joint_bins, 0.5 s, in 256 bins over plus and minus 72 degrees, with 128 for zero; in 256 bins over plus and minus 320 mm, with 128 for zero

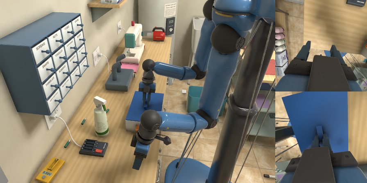R joints -23 -1 111 15 -104 -63, 397 -22 111, 0 27 -96, 100 1 1, 15. L joints 41 -2 121 8 -110 -38, 366 422 152, 21 0 -98, -1 -100 0, 70. Torso joints 829. Base. Camera 258 1009 884, 15 -82 -55, -98 -18 0

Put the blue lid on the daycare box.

129 128 131 128 125 128 114 121 126 131 118 129 130 216 128 128 128 128
